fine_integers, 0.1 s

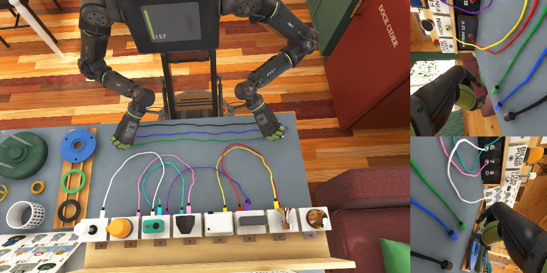R 335 -271 53, 6 -73 -68, 100 2 7, 12, tips 15 28 124, 15 66 125, 7 43 74, -10 40 66, -21 39 60. L 336 357 56, 5 73 -68, -100 1 -6, 12, tips 15 -28 124, 15 -66 125, 6 -43 74, -10 -40 66, -21 -39 60. Base. Camera 706 96 988, -37 -2 -93, 5 100 -4
33526,-27078,5255,17265,17030,-6816,1177,1470,2770,12441,1538,6588,12522,673,4305,7430,-1020,4046,6621,-2134,3908,5961,33584,35692,5636,-17396,17026,6843,1158,1520,-2791,12382,1536,-6561,12522,636,-4338,7395,-966,-4035,6593,-2135,-3879,5982,0,0,0

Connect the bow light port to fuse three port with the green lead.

33479,-27310,4884,17295,16997,-6813,1155,1462,2779,12441,1538,6583,12524,669,4308,7444,-1024,4049,6625,-2105,3907,5959,33492,35714,5171,-17493,16964,6877,1155,1538,-2699,12387,1519,-6532,12518,617,-4365,7329,-973,-4043,6582,-2115,-3872,5981,12,-5,0
